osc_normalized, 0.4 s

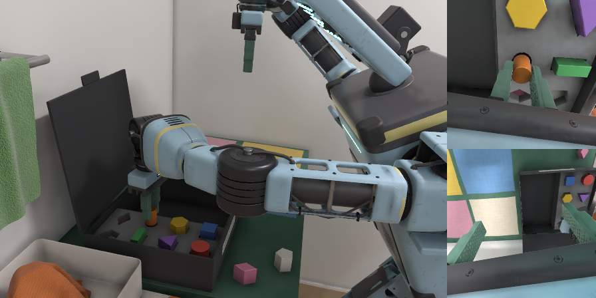R 406 -149 443, 0 0 -100, 0 100 0, 110. L 613 20 101, 0 0 -100, 32 95 0, 25. Base. Camera 423 823 629, 3 -92 -40, -100 -6 6

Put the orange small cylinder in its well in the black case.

[0.000, 0.000, 0.000, 0.000, 0.000, 0.000, -1.00, 0.000, 0.001, -0.062, 0.000, 0.000, 0.000, 0.78, 0.000, 0.000, 0.000]
